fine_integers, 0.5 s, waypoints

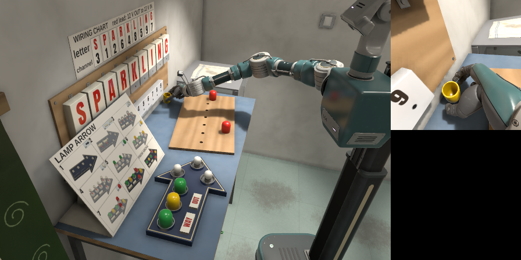R 689 -571 41, 77 -11 -63, -14 -99 -1, 55, tips 15 12 124, 24 82 125, 6 82 125, -10 40 66, -21 39 59. Base. Camera 600 836 758, -4 -83 -55, -100 2 3
68887,-57072,4103,27854,-2086,13176,5474,1492,1241,12446,2373,8188,12519,628,8241,12540,-995,3997,6581,-2107,3889,5945,0,0,0

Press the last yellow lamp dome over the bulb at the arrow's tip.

69682,-57290,3503,27876,-1972,13154,5873,1487,1007,12468,2376,8334,12447,630,8357,12610,-1071,3999,6625,-2153,3890,5998,2,22,6
